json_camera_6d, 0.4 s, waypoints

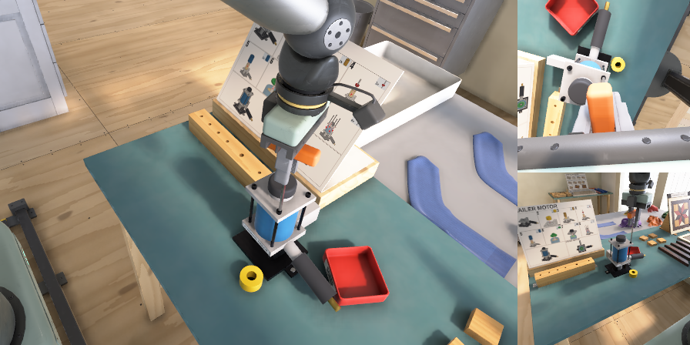R 41 -4 544, -9 70 71, -50 58 -65, 19. Camera 1474, 9 -70 -71
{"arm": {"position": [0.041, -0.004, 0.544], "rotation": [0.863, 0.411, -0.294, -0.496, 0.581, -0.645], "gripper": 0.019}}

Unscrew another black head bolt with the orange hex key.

{"arm": {"position": [0.043, -0.005, 0.545], "rotation": [0.101, 0.714, -0.693, -0.990, 0.004, -0.141], "gripper": 0.000}}
